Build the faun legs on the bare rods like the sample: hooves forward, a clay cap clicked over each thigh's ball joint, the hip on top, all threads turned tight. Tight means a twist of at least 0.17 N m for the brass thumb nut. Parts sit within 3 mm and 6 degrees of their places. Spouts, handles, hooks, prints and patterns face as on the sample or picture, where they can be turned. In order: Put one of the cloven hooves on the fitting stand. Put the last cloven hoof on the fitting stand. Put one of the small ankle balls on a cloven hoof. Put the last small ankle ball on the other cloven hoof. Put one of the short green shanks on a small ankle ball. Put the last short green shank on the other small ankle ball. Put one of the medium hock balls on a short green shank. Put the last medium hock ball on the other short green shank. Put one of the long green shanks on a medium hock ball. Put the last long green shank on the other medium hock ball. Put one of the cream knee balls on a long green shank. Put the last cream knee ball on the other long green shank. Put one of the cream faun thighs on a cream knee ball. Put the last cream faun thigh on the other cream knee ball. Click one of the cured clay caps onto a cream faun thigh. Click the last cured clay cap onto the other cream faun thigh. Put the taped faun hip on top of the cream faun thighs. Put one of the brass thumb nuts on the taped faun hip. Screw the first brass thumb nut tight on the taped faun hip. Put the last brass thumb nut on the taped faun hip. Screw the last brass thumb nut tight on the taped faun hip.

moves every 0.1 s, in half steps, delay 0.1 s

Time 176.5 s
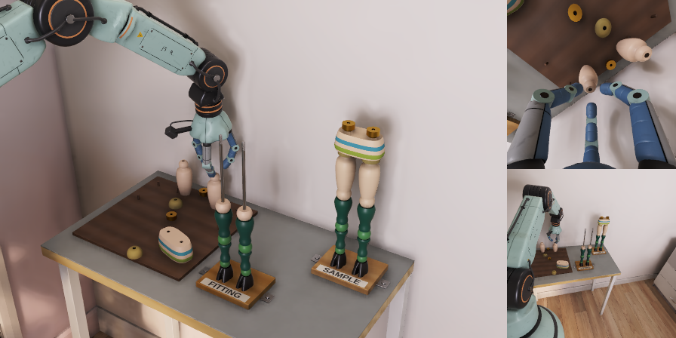C530 R477692587502599513522487597031t500477647i520512646m479512647e415585535

R500532498
R500528500
R500518500
R500510500
hold
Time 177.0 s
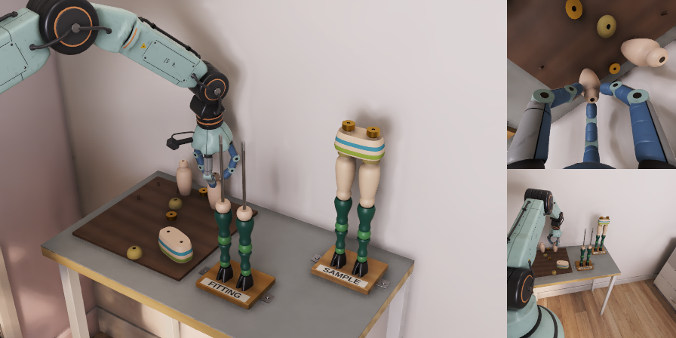C530 R477698586502599514522486597031t500477647i520512646m479512647e416588536

hold
Rt500506500i496498500m504497500
hold
Rt500506500i496498500m505497500
Rt500506500i496498500m505498500
Rt500501500i496498500m505498500
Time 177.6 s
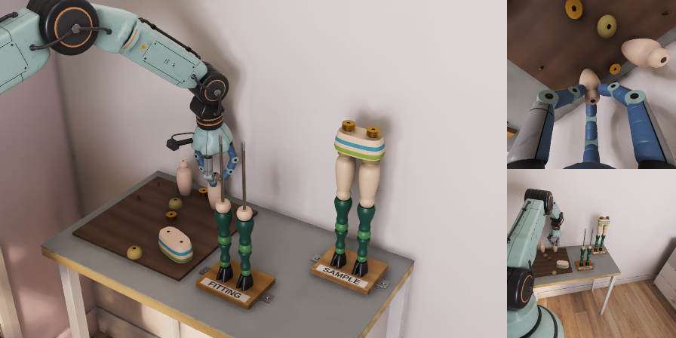C530 R477698586502599514522486597021t500483647i517510647m483509647e416588536

Rt500503498i496498498m504498498
Rt500507496i491495495m509494495
Rt500512494i487492492m513492492
Ri487492492m513492492
Ri487493493
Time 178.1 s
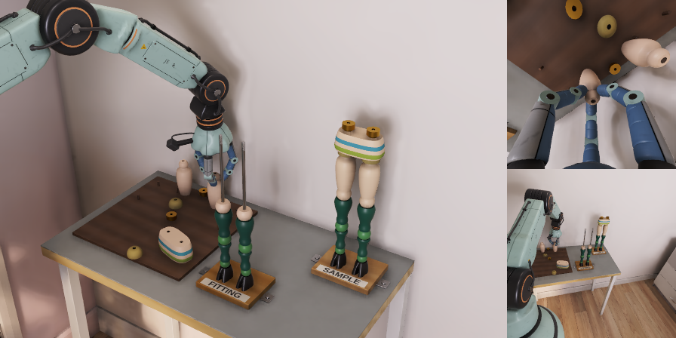C530 R477698586502599514522486597017t500484646i515509646m485508646e416588536

hold
Rm513493493
hold
R500496500
R500488500
